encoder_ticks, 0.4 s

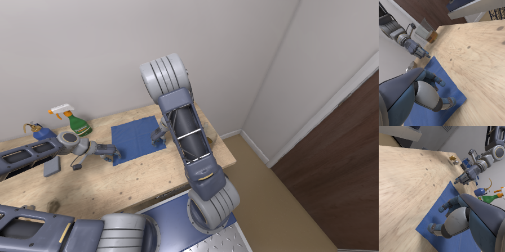R joints -14 35 -18 122 69 52 -149, 585 -34 47, 0 1 -100, 0 100 1, 21, tips 13 16 104, 13 62 105, 5 37 62, -8 34 55. L joints 69 59 63 114 -20 45 -91, 585 202 47, 0 -2 -100, -1 100 -2, 21, tips 13 -16 105, 13 -62 106, 5 -37 63, -8 -34 55. Torso joints 593. Camera 134 -29 682, 61 -25 -75, -38 -92 0
1894,2448,1848,3437,2832,2641,350,21,13,16,104,13,62,105,5,37,62,-8,34,55,2834,2722,2766,3347,1820,2560,1014,21,13,-16,105,13,-62,106,5,-37,63,-8,-34,55,593

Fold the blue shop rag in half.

1886,2433,1847,3440,2824,2637,366,21,13,15,104,13,63,105,5,37,62,-8,34,55,2834,2708,2773,3355,1825,2559,1022,21,13,-16,105,13,-62,106,5,-36,63,-8,-34,55,593
